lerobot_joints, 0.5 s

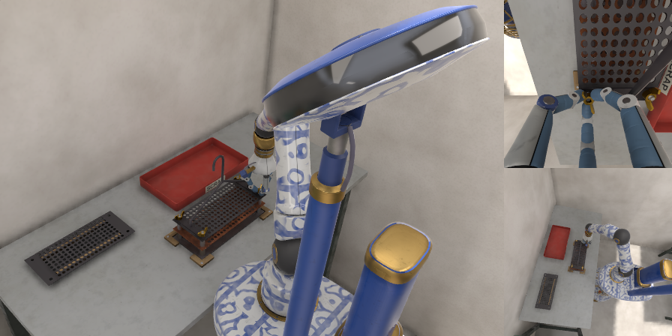R joints 37 27 -3 110 2 43 -11, 390 -281 107, 0 0 -100, 86 -51 0, 11, tips 0 -13 146, 12 6 146, -13 6 146. Torso joints 526. Base. Camera -325 688 1130, 49 -62 -61, -75 -66 7
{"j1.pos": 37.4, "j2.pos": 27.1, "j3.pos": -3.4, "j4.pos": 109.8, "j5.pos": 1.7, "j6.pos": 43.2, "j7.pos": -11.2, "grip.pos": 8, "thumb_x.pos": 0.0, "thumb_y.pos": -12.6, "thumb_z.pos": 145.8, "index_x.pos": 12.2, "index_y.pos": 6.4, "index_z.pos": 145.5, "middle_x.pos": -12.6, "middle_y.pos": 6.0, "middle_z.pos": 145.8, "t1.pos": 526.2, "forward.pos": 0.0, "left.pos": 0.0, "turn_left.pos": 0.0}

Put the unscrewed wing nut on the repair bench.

{"j1.pos": 40.9, "j2.pos": 28.0, "j3.pos": -5.5, "j4.pos": 98.4, "j5.pos": 3.3, "j6.pos": 53.7, "j7.pos": -11.1, "grip.pos": 0, "thumb_x.pos": 0.0, "thumb_y.pos": -10.6, "thumb_z.pos": 144.7, "index_x.pos": 6.3, "index_y.pos": 5.3, "index_z.pos": 142.7, "middle_x.pos": -5.1, "middle_y.pos": 5.9, "middle_z.pos": 142.9, "t1.pos": 526.0, "forward.pos": -0.1, "left.pos": -0.1, "turn_left.pos": 0.0}
